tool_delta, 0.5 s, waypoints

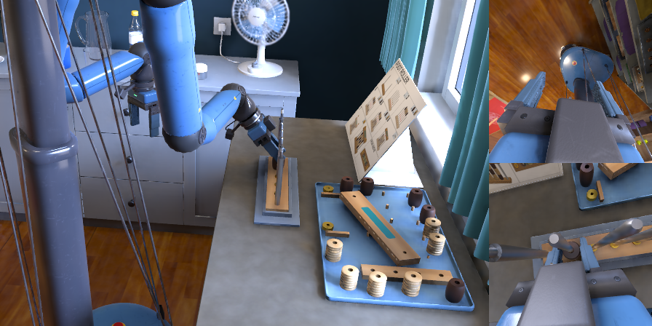R 137 752 1481, 65 76 -4, -7 0 -100, 37. L -273 725 1575, 0 100 0, 68 0 -73, 94. Base. Camera 832, 2 47 88, 100 -4 0

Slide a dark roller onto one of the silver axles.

R500500500500500500515 L500500500 B500500500
